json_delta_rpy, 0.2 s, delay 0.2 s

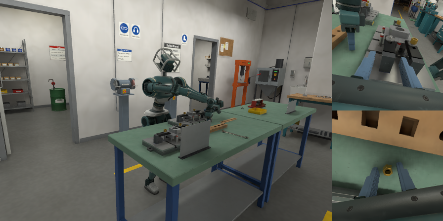R 596 -41 15, 0 1 -100, 31 -95 -1, 36. L 483 126 98, -12 -97 -20, -99 12 -1, 49. Base. Camera 1372 -1460 502, -65 73 -23, 74 67 3

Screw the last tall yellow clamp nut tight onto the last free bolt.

{"right": {"position": {"x": 0.0, "y": -0.4, "z": 0.2}, "grip": 0.00}}
